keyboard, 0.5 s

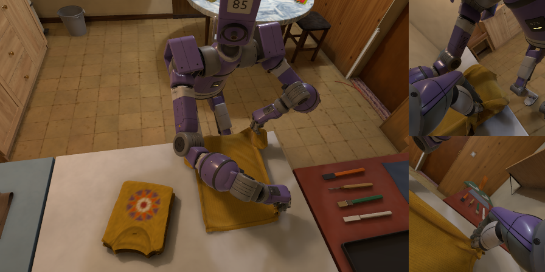R 310 829 353, 30 95 -7, 94 -28 16, 0, tips 15 39 125, 22 52 126, 4 51 126, -13 47 122. L 268 785 670, 0 100 0, 98 0 18, 0, tips 14 -39 125, 20 -51 126, 4 -50 125, -13 -47 122. Base. Camera 1695, 4 79 62, 100 -5 0

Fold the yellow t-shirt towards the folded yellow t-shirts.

R> a17 f4 s6 l6 L> a37 f8 s4 l2
